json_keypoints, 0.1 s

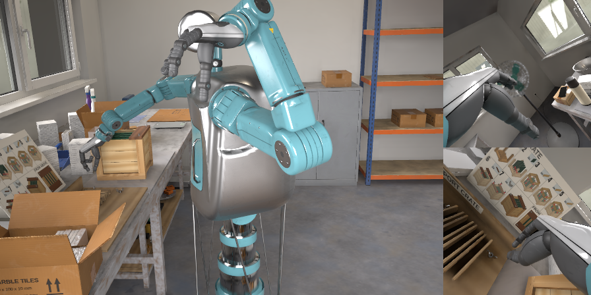R 506 -477 109, 0 0 -100, 98 -18 0, 4, tips 15 33 124, 16 60 125, 7 43 74. L 215 564 571, 40 32 -86, -57 -64 -51, 96, tips 15 12 123, 21 -106 124, 4 -106 125. Base. Camera 309 1302 666, -19 -94 -27, -98 21 -3
{"right": {"points": [506.5, -476.7, 228.9, 494.3, -474.7, 108.9, 517.8, -479.1, 108.8], "thumb": [14.9, 33.0, 124.5], "index": [15.5, 60.3, 125.4], "middle": [6.6, 43.5, 74.3]}, "left": {"points": [167.1, 524.6, 673.6, 182.4, 526.1, 541.2, 248.3, 600.9, 600.5], "thumb": [15.2, 12.0, 123.1], "index": [21.2, -105.7, 124.2], "middle": [4.1, -106.2, 125.3]}, "base": [0.0, 0.0, 0.000]}

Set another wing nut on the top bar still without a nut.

{"right": {"points": [506.0, -473.5, 190.9, 493.9, -471.0, 70.9, 517.4, -475.5, 70.8], "thumb": [14.8, 33.4, 124.4], "index": [15.4, 60.4, 125.4], "middle": [6.6, 43.5, 74.5]}, "left": {"points": [166.9, 524.4, 673.9, 182.3, 526.0, 541.5, 248.2, 600.8, 600.8], "thumb": [15.1, 11.9, 123.1]}}
